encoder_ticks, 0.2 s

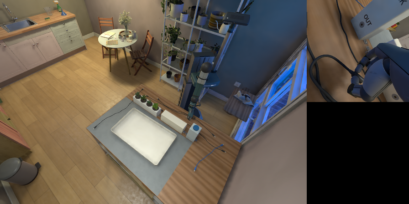R joints 29 44 129 -32 -15, 460 -214 850, -5 -15 -99, 96 -29 0, 5, tips 17 30 107, 20 54 108, 7 45 63. Torso joints 708. Base. Camera 1270 -690 2159, -63 6 -77, 8 100 2
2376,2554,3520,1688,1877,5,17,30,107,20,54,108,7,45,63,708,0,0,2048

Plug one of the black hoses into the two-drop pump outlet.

2411,2588,3485,1690,1892,0,17,34,105,21,46,103,7,45,63,708,0,0,2048
